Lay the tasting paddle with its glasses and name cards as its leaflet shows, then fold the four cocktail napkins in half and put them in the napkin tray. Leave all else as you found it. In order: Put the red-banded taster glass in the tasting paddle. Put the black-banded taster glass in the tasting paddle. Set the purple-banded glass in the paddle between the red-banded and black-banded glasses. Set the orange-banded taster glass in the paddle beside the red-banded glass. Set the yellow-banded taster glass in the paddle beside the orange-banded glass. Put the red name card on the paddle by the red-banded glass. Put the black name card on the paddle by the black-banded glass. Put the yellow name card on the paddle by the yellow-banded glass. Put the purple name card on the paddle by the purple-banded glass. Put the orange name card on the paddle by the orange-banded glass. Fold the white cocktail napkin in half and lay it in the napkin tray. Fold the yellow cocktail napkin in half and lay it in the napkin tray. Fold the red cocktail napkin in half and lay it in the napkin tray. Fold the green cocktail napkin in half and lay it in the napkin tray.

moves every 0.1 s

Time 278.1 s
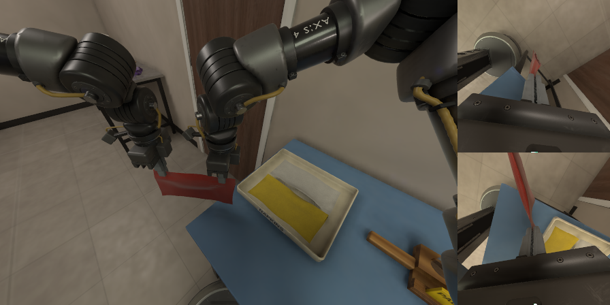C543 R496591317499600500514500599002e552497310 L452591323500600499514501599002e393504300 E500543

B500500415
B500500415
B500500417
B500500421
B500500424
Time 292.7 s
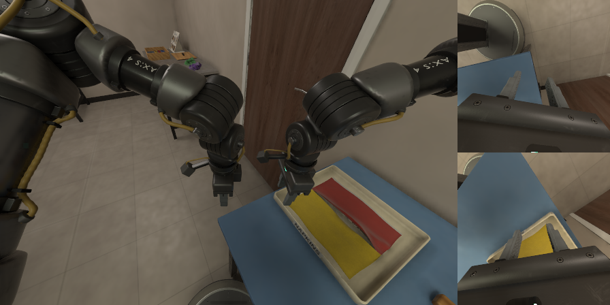C543 R543603312500600500499500600051e602508307 L497603312500600500499500600051e444508317 E500543

B500500569
R501500499 B500500563
L501500500 B500500557
B500500550
B500500545
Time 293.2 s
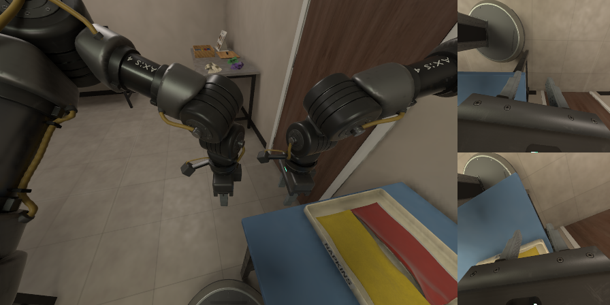C543 R543603312500600500499500600051e601508308 L498603312500600500499500600051e443508317 E500543

B500500537
B500500530
B500500521
L501500500500501500500 B500500514
R502500499500501500500 L502500500
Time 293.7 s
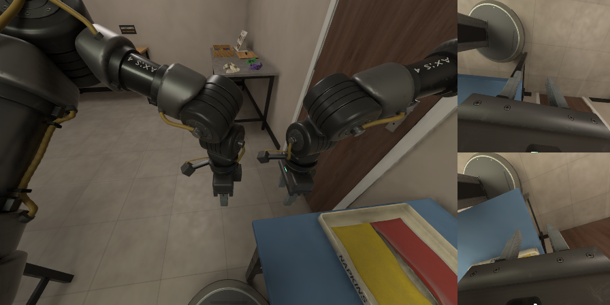C543 R543603312500600500499500600051e600508309 L498603312500600500500500600051e442508316 E500543

B498500501
B494500499
B488500500
B482500500
B477500500
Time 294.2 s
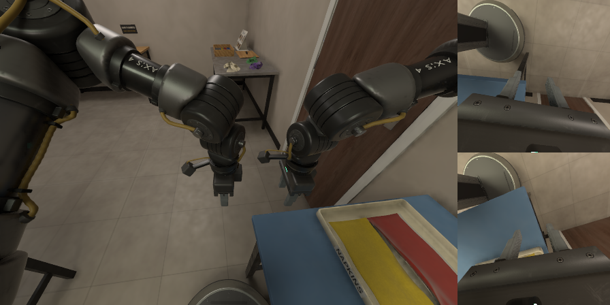C543 R543603312500600500500500600051e600508310 L498603312500600500500500600051e442508317 E500543

B473500499
B468500500
B464500500
B459500500
R499499499 B455500500
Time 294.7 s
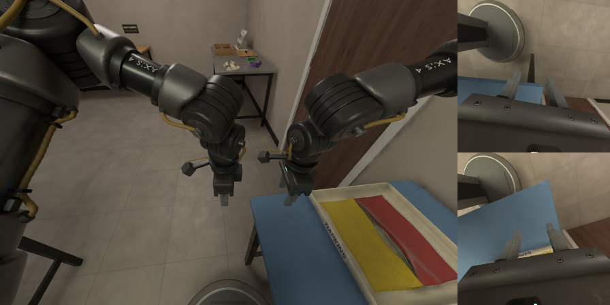C543 R543603312500600500500500600051e600508311 L498603312500600500500500600051e442508318 E500543

B450500500
B446500500
B442500500
B440500500
B437500500
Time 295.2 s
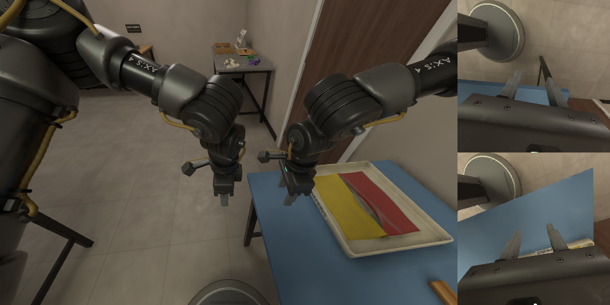C543 R543603312500600500500500600051e599508313 L498603312500600500500500600051e442508319 E500543

B434500500
B430500500
B429500499
B428500499
B425500500
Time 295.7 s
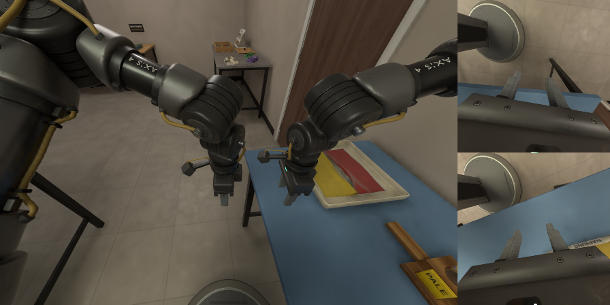C543 R543603312500600500500500600051e599508313 L498603312500600500500500600051e442508320 E500543

B425500500
B424500500
B424500500
B424500500
B423500500
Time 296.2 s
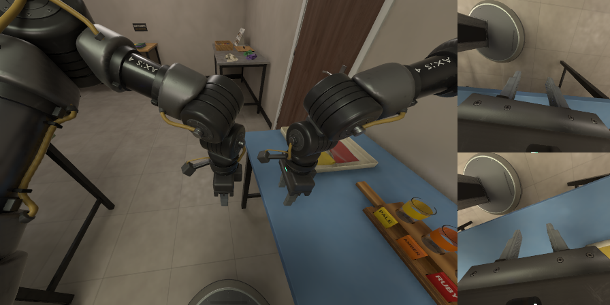C543 R543603312500600500500500600051e599508313 L498603312500600500500500600051e442508320 E500543

B424500500
B425500500
B428500500
B429500500
B432500499
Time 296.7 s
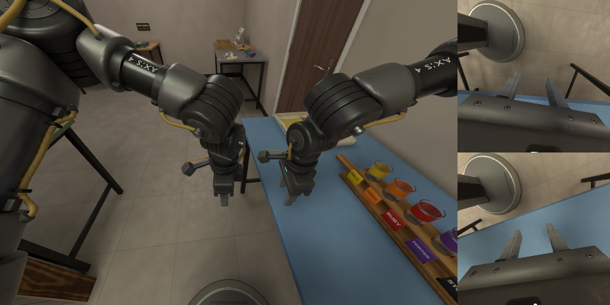C543 R543603312500600500500500600051e599508310 L498603312500600500500500600051e442508316 E500543

B435500499
B437500500
B439500500
B443500500
B446500500
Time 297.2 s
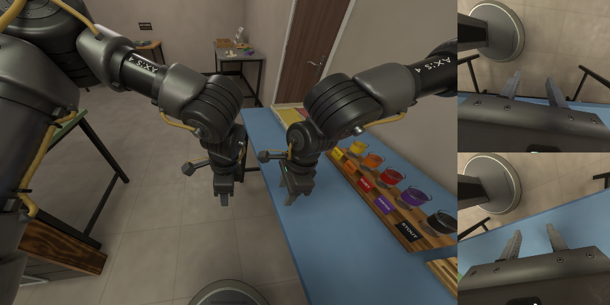C543 R543603312500600500500500600051e599508310 L498603312500600500500500600051e442508316 E500543

B451500500
B456500500
B459500500
B464500500
B468500500
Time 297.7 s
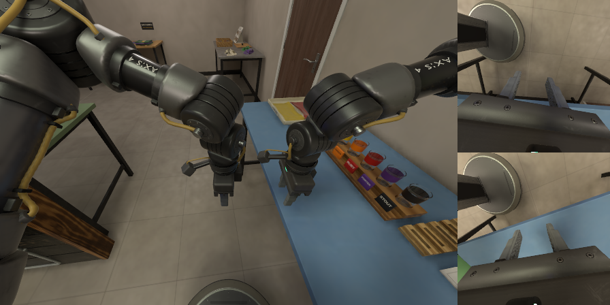C543 R543603312500600500500500600051e599508311 L498603312500600500500500600051e442508318 E500543

B473500500
B478500500
B484500500
B489500500
B494500500
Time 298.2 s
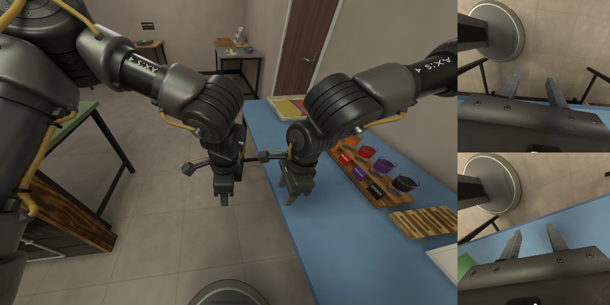C543 R543603312500600500500500600051e599508310 L498603312500600500500500600051e442508316 E500543

B498500498
B500500494
B500500487
B500500479
R501500499 B500500471
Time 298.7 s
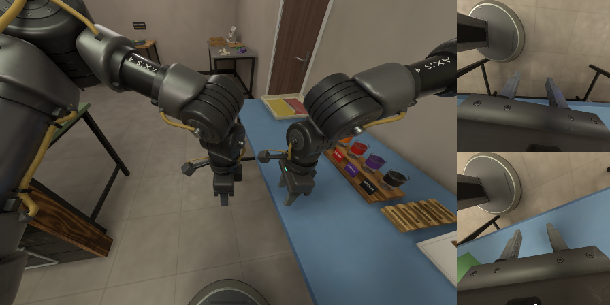C543 R543603312500600500500500600051e599508310 L498603312500600500500500600051e441508315 E500543

B500500464
R501500500 L501500500 B500500458
R501500500 B500500452
B500500446
B500500439
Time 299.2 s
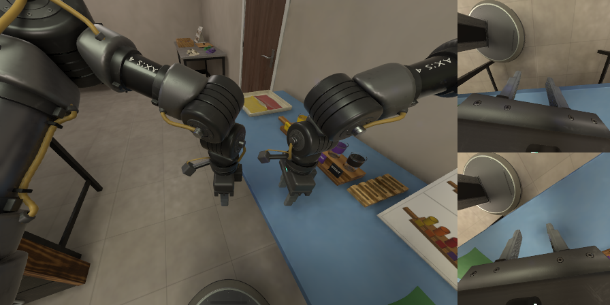C543 R543603312500600500500500600051e598508311 L498603312500600500500500600051e440508315 E500543

B500500434
B500500429
B500500425
R501500499 L501500499 B500500423
B500500420
